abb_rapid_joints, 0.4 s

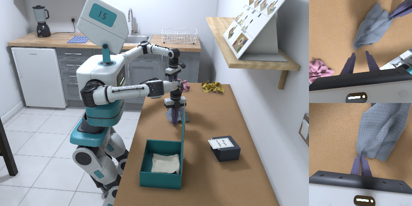R joints 98 -4 -112 74 104 -71 -37, 458 66 821, 0 0 -100, 94 34 0, 7. L joints 104 61 -96 107 98 -94 15, 433 303 938, 0 0 -100, -52 -86 0, 40. Torso joints 310. Base. Camera 458 -1298 1673, -8 88 -47, 100 10 0
T_ROB_R: MoveAbsJ [98.0,-3.6,-111.5,73.7,104.4,-71.2,-36.6], vmax, fine, tool0;
T_ROB_R: g_MoveTo 7.4;
T_ROB_L: MoveAbsJ [104.1,61.5,-96.1,107.5,98.3,-94.1,14.7], vmax, fine, tool0;
T_ROB_L: g_MoveTo 40.4;
Set_torso [310.2];
Set_base [0.0,0.0,0.0];

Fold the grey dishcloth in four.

T_ROB_R: MoveAbsJ [100.9,-1.2,-109.1,76.6,105.6,-74.0,-36.3], vmax, fine, tool0;
T_ROB_R: g_MoveTo 4.2;
T_ROB_L: MoveAbsJ [103.5,61.4,-95.6,108.9,98.1,-94.0,9.6], vmax, fine, tool0;
Set_base [-0.1,0.0,0.0];
